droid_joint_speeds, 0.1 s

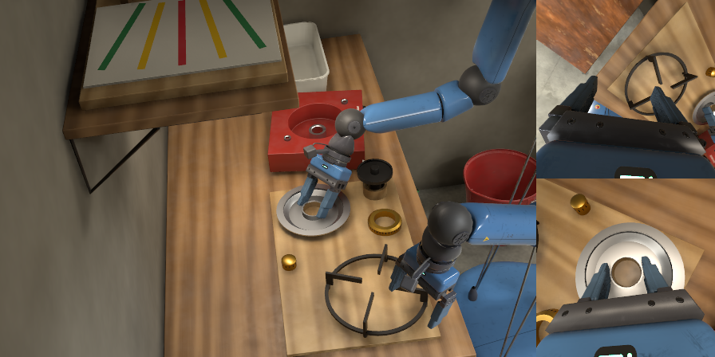R joints 5 8 81 25 -56 139, 610 -179 33, 58 31 -76, 47 -88 0, 55. L joints 8 12 106 7 -106 -162, 532 256 148, 22 -8 -97, 38 -91 16, 94. Torso joints 695. Base. Camera 921 1078 1291, -12 -74 -66, -96 25 -10

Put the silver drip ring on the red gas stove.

[0.02, -0.06, 0.36, -0.07, -0.28, 0.12, 0.54, 0.00, 0.00, 0.01, 0.00, 0.00, 0.00, 0.00, 0.000, 0.000, 0.000, 0.00]
